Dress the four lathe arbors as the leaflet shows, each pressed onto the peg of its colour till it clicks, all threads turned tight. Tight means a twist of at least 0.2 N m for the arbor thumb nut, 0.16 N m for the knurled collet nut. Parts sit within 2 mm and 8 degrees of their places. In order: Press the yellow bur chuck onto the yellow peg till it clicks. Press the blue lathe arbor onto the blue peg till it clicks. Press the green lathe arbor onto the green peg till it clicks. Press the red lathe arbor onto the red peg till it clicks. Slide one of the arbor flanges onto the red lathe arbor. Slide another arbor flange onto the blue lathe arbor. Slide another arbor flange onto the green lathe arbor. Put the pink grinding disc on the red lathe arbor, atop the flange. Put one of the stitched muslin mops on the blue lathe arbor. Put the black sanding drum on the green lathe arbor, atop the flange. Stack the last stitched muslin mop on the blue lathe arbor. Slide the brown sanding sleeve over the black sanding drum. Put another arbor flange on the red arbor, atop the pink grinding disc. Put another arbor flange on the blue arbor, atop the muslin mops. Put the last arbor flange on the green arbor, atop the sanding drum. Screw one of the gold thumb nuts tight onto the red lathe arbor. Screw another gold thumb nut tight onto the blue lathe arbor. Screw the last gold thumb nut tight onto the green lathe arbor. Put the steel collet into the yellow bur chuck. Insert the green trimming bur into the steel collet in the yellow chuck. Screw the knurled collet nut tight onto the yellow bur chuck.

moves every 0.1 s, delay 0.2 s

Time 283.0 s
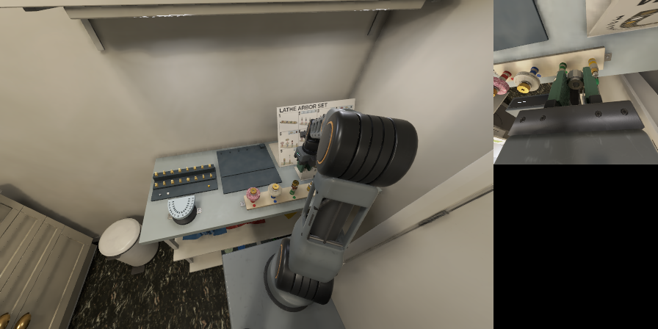C549 R564630360500600500597500526025e543537292

R516507489
R506505496
hold
hold
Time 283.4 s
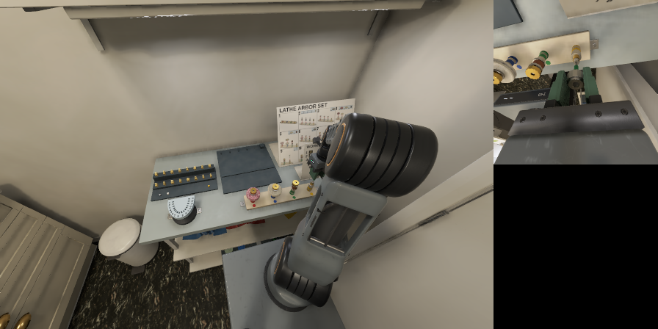C549 R573632353500600500597500526025e545536288

hold
R500505500
R500511500
R500514500
R500514500
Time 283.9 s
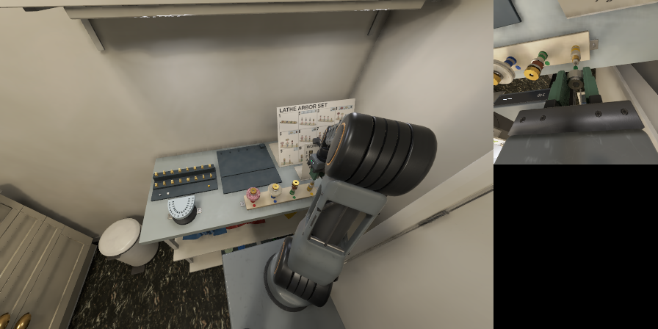C549 R573633354500600500597500526025e545537289

R500515500
R500515500
R500512500
R500509500
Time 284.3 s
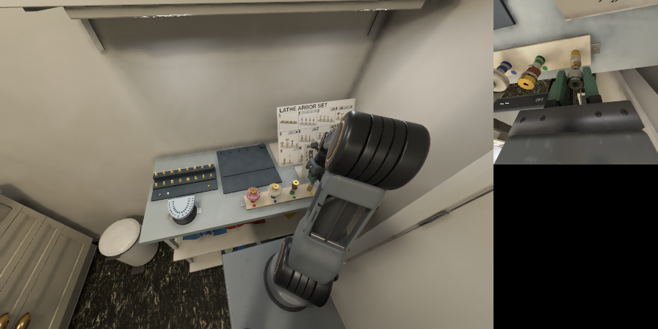C549 R574639354500600500597500526025e547538292

R500508500
R500507500
R500504500
hold
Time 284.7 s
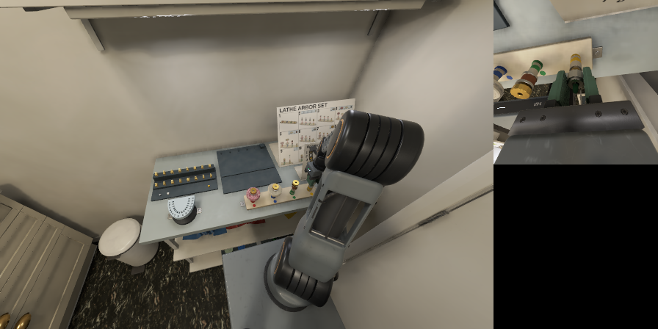C549 R573644354500600500597500526025e548539295

hold
R500502500500520500500
R500502500500541500500
R500502500500551500500
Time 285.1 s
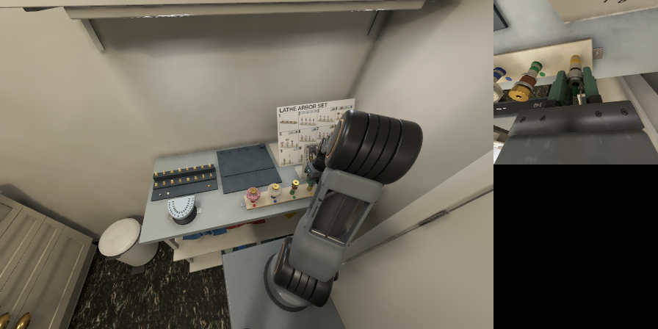C549 R574644354500600500597500526025e548539295

R500502500500552500500
R500502499500551500500
R500502499500551500500
R500502499500551500500
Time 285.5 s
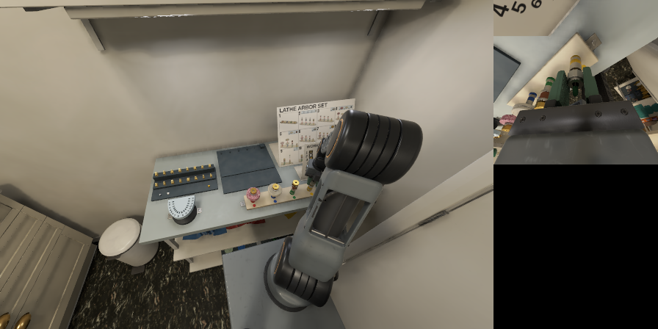C549 R573644354501600500592500461025e548539295

R500502499500551500500
R500502499500551500500
R499502499500552500500
R499502499500552500500
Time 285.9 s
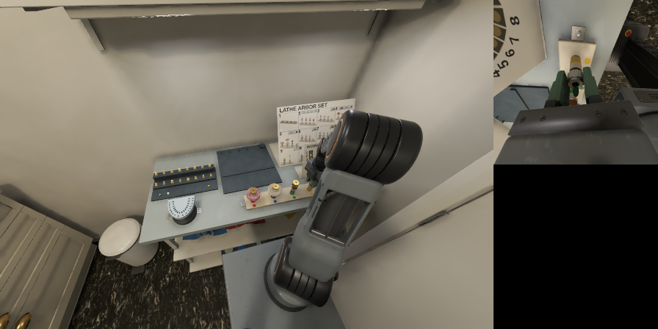C549 R573644354501600500550500413025e548539295

R499502499500551500500
R499502499500551500500
R499502499500548500510
R499502499500531500508
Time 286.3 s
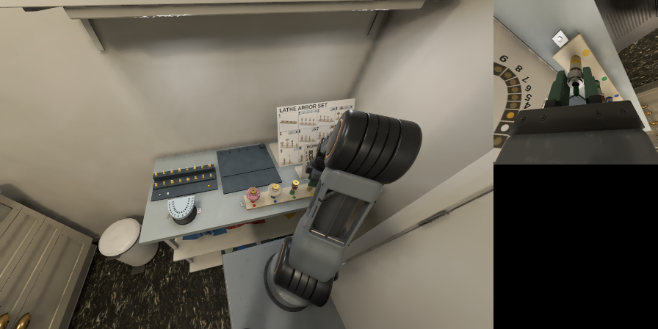C549 R573644354501600500468500405025e548539295

hold
hold
hold
hold
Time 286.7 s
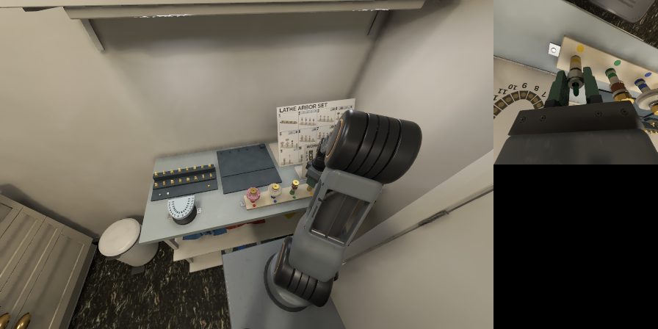C549 R573644354501600500429500429026e548539296

hold
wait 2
R501501500500497500500
R501501500500478500500
R500500500500457500500
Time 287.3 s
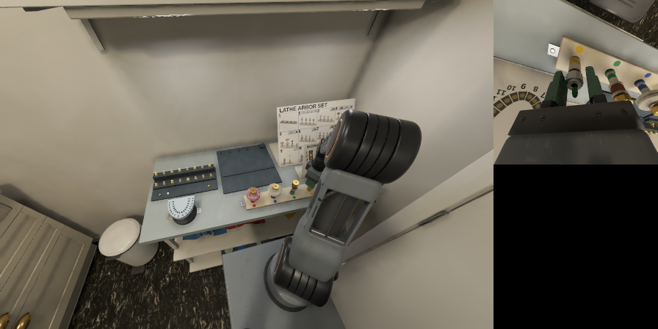C549 R573645354501600500430500429033e548539296

R500500500500447500500
R500500500500445500500
R500500500500444500500
R500500500500445500500
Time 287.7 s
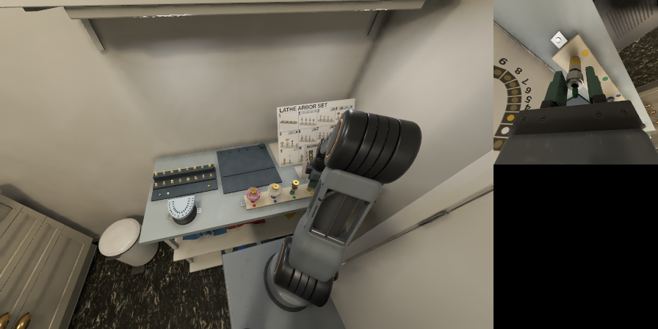C549 R573645354501600500473500404033e548539296

R500500500500445500500
R500500500499445500500
R500500500499445500500
R500500500500444500500
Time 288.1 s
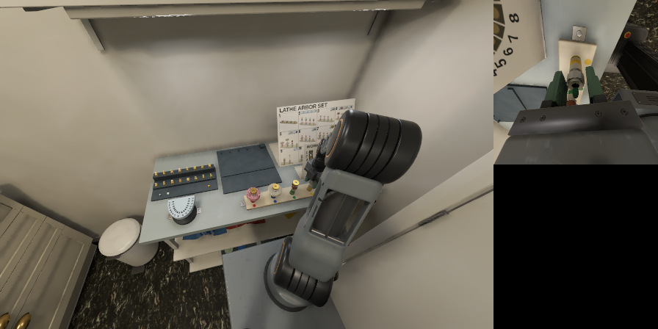C549 R573645354500600500561500420033e548539296

R500500500500445500500
R500499500500445500500
R500500501500445500500
R500500500500445500500
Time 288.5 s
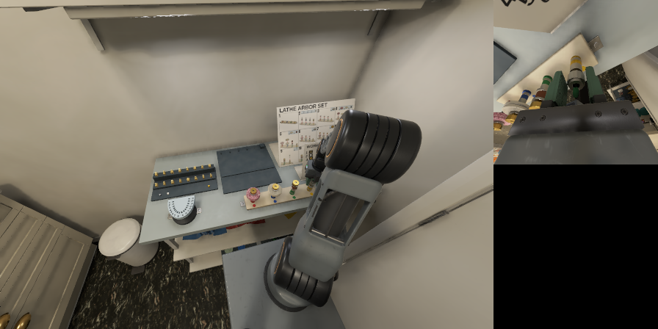C549 R573645354500600500599499490033e548539296

R500500500500445500500
R500500500500445500500
R500500500500445500500
R500500500500445500500
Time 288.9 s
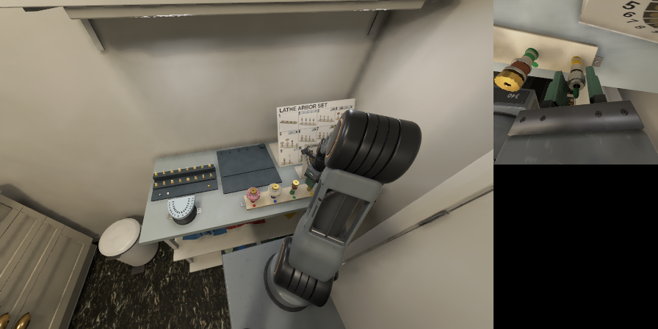C549 R573645354500600500576500566033e548539296

R500499500500445500500
R500499500500445500500
R500500500500445500500
R500500500500445500500
